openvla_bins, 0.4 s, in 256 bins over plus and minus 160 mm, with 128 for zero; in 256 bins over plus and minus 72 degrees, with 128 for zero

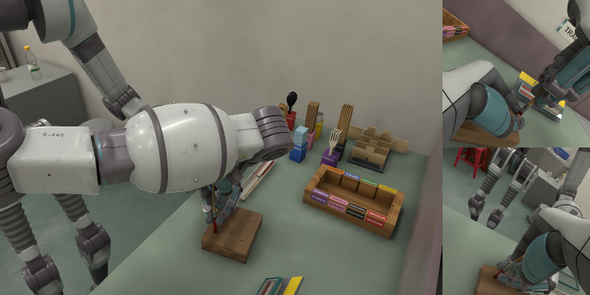R -17 125 779, 1 81 58, -78 -36 51, 0, tips 21 46 153, 25 69 155, 8 54 90. L -13 176 822, -21 81 -54, -97 -12 19, 0, tips 22 -45 153, 24 -69 155, 9 -56 78. Camera 706, 0 -81 -58

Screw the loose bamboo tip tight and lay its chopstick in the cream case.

129 128 128 129 184 168 0 129 128 128 128 126 127 128 128 123 128 128 128 128 128 128 0 128 128 128 128 128 128 128 128 128
